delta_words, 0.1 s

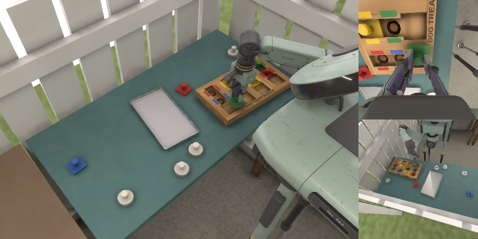R 228 899 849, -1 100 0, 55 0 -83, 22. Base. Camera 996, 0 78 63, 100 0 0

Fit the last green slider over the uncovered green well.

R right 31 down 6 away 28 ccw 2 close 6 B500500500
